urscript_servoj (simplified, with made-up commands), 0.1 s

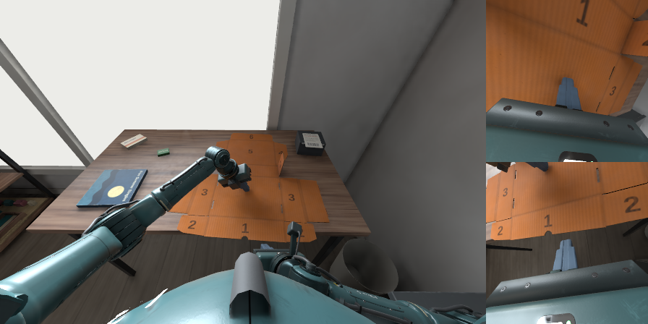R joints 15 34 -71 136 -8 -85 75, 309 -55 39, 61 21 -76, 10 -98 -19, 0. L joints 46 12 -50 71 54 -73 38, 546 2 16, 15 -43 -89, -4 -90 43, 0. Torso joints 311. Base. Camera 110 3 546, 74 2 -67, 3 -100 0
right: servoj([0.2666, 0.5938, -1.2411, 2.3750, -0.1472, -1.4885, 1.3140])
right: rq_move(255)
left: servoj([0.7983, 0.2033, -0.8712, 1.2386, 0.9455, -1.2719, 0.6718])
left: rq_move(255)
set_torso([0.311])
set_base([0.000, 0.000, 0.0000])

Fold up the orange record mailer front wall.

right: servoj([0.2648, 0.5801, -1.2594, 2.3617, -0.1648, -1.4889, 1.3237])
left: servoj([0.7893, 0.1903, -0.8830, 1.2047, 0.9412, -1.2592, 0.6602])
set_torso([0.310])
